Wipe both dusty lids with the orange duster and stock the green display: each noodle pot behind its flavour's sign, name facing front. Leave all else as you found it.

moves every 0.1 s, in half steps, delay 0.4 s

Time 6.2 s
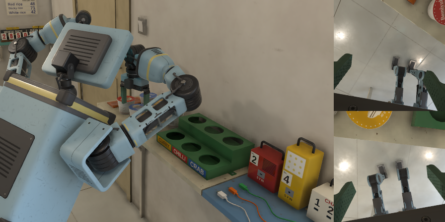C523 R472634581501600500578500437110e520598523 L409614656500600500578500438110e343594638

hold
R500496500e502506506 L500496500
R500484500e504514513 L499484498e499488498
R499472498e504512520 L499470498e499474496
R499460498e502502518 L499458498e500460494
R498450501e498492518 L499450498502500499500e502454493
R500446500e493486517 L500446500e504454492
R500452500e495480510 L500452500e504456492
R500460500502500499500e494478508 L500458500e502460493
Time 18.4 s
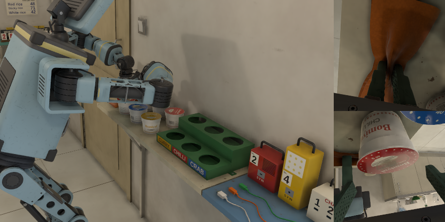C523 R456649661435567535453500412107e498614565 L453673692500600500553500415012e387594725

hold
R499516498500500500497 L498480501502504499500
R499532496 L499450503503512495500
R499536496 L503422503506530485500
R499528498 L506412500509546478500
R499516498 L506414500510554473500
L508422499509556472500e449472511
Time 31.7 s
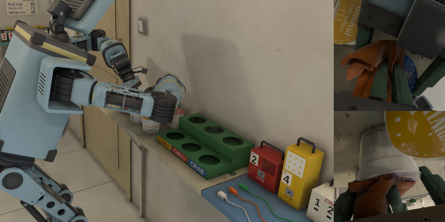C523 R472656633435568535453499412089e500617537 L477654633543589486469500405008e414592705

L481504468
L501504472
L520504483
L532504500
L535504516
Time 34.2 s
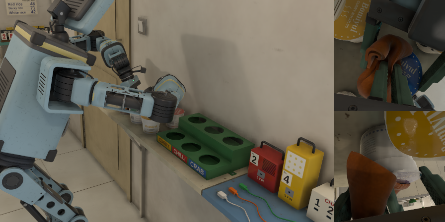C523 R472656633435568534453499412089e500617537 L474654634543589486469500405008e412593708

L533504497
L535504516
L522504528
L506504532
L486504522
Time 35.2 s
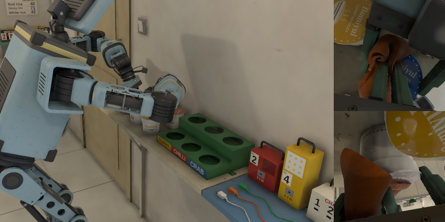C523 R472656633435568534453499412089e500617537 L477654634543589486469500405008e413594707

L521504482
L533504497
L533504516
L524504528
L508504529
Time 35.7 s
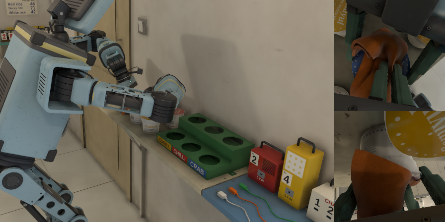C523 R472656633435568535453499412089e500617537 L472654629543589486469500405008e414594706

L489504525
L472504510
L464504493
L477504482
L497504480
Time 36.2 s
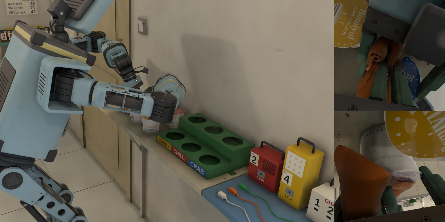C523 R472656633435568535453499412089e500617537 L478654634543589486469500405008e414594706

L503504484
hold
hold
hold
hold
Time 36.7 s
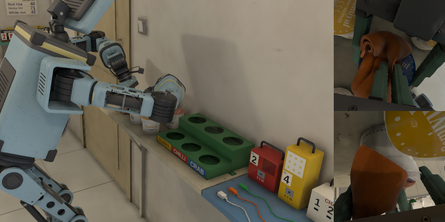C523 R472656633435568534453499412089e500617537 L473654631543589486469500405008e413594707

R501500502500500500511
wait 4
R500500500
L494494508
L485474524
R500486500 L477454550499494504500
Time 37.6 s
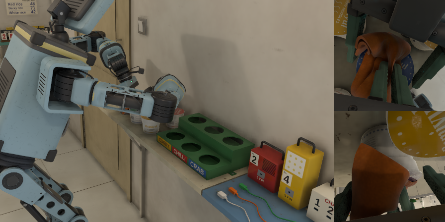C523 R472656633435568534453499412100e500617537 L473654631543589486469500405008e414594706

R497460499 L467446579501484508500
R484448489497490492500 L462452601503470516500
R463456470490470478500 L463468616503458522500e438468540
R475472477489456468503 L466482623503452527500e442476534
R520484508489450461500 L467488627501448529500e445486531
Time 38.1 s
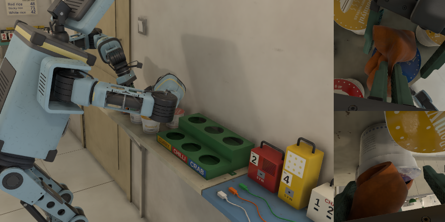C523 R472654633435568534453499412100e500616537 L470647639542590488472500404008e409591711

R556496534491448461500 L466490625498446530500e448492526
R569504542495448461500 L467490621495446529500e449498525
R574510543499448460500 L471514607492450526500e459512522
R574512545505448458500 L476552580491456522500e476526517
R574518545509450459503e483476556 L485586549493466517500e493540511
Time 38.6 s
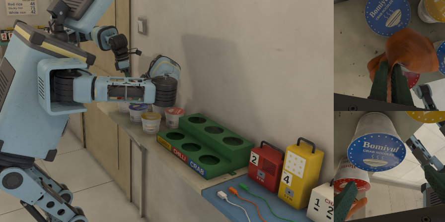C523 R471645631448585509484501401103e501605546 L460640671522597502513499401007e392585721

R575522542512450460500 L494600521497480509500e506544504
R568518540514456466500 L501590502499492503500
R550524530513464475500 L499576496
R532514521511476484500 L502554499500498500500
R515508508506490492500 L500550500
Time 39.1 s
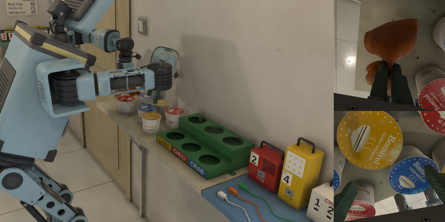C523 R491648643482598494532500405106e497598568 L453652693501600500551499414007e384590727

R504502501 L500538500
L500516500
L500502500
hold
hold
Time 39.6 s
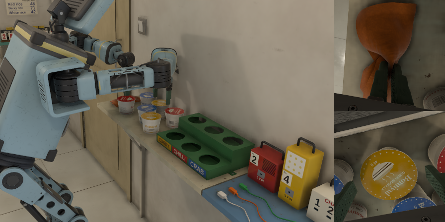C523 R500652649500600500553500415106e496597572 L453670693500600499553500415007e386599727

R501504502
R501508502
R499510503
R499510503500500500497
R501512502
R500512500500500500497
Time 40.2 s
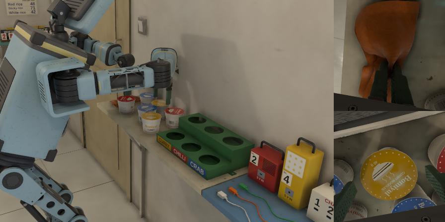C523 R500651649500600500553500415106e496597572 L453671693500600499553499415007e386600727

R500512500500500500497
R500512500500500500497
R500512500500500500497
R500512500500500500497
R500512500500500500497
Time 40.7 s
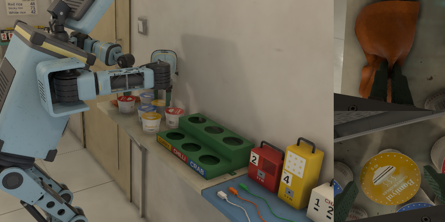C523 R500654649500600500553500415101e496598572 L453671693500600499553499415007e386600727

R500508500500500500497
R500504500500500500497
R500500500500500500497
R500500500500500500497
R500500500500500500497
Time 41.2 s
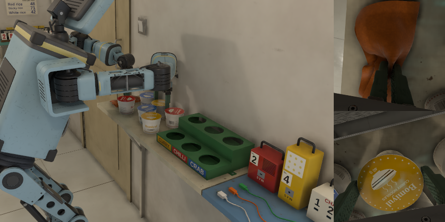C523 R501658649500600500553500415094e496600572 L453671693500600499553499415007e386600727

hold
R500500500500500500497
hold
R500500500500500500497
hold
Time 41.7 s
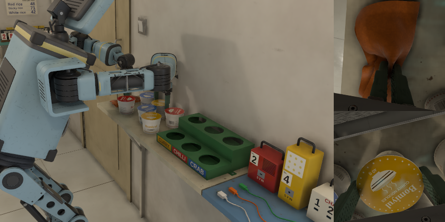C523 R501658649500600500553500415088e496600572 L453671693500600499553499415007e386600727

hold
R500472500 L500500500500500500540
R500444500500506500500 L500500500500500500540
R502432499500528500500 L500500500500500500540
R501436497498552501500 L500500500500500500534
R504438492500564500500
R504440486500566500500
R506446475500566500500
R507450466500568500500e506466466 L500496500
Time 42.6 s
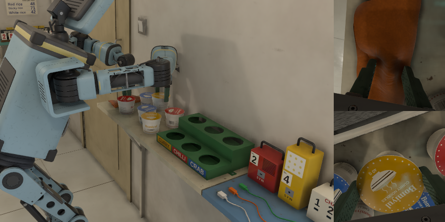C523 R501647649500600500540500408088e496596572 L453671693500600499553499415047e386600727

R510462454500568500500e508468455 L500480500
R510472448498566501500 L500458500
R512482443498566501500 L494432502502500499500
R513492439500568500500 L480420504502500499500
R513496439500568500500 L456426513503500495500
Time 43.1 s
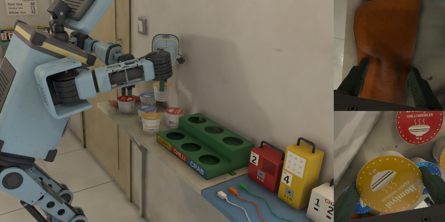C523 R502633644500600500485500401088e496587567 L453671693500600499553499415060e386600727

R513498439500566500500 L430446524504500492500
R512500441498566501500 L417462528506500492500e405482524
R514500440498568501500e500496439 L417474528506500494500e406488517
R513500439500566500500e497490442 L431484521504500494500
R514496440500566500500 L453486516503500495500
